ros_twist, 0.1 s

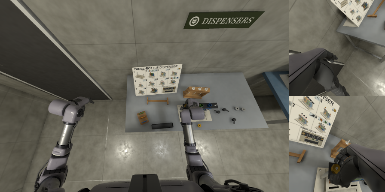R 419 -351 148, 0 0 -100, 90 -44 0, 39, tips 15 20 124, 23 74 125, 5 74 125, -11 40 65, -27 38 59. L 394 405 240, -22 22 -95, -92 26 28, 96, tips 15 12 123, 26 -105 124, 5 -106 125, -16 -106 122, -40 -102 103. Base. Camera 216 -1 917, 36 -1 -93, -3 -100 0

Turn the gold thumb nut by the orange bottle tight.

right_twist: {linear: {x: -0.004, y: 0.000, z: -0.004}, angular: {x: -0.01, y: 0.01, z: 1.51}}
right_gripper: {position: 0.038}
right_thumb: {thumb_x: 0.000, thumb_y: 0.000, thumb_z: 0.000}
right_index: {index_x: 0.000, index_y: 0.000, index_z: 0.000}
right_middle: {middle_x: 0.000, middle_y: 0.000, middle_z: 0.000}
right_ring: {ring_x: 0.000, ring_y: 0.000, ring_z: 0.000}
right_little: {little_x: 0.000, little_y: 0.000, little_z: 0.000}
left_twist: {linear: {x: 0.000, y: 0.000, z: 0.000}, angular: {x: 0.00, y: 0.00, z: 0.00}}
left_gripper: {position: 0.096}
left_thumb: {thumb_x: 0.000, thumb_y: 0.000, thumb_z: 0.000}
left_index: {index_x: 0.000, index_y: 0.000, index_z: 0.000}
left_middle: {middle_x: 0.000, middle_y: 0.000, middle_z: 0.000}
left_ring: {ring_x: 0.000, ring_y: 0.000, ring_z: 0.000}
left_little: {little_x: 0.000, little_y: 0.000, little_z: 0.000}
cmd_vel: {linear: {x: 0.000, y: 0.000}, angular: {z: 0.00}}
